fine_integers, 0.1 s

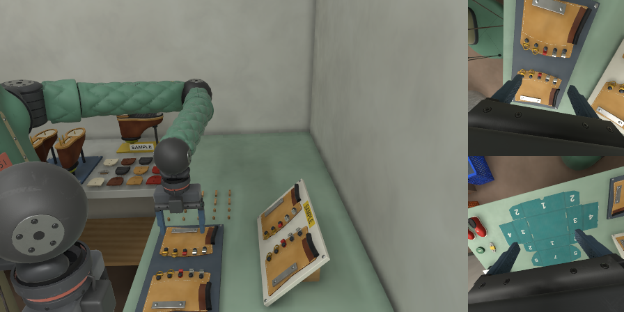R 547 -540 324, 0 0 -100, 0 100 0, 110. L 568 -37 138, 1 0 -100, 100 1 1, 91. Base. Camera 734 -809 707, -3 90 -43, 100 1 -4
54715,-54002,32397,-5,-31401,-20,11000,56779,-3671,13767,22109,22243,106,9066,0,0,0

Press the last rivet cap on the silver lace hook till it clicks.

54732,-54030,32356,-7,-31384,-24,11000,55549,-2625,14613,22165,22303,58,9066,0,1,3
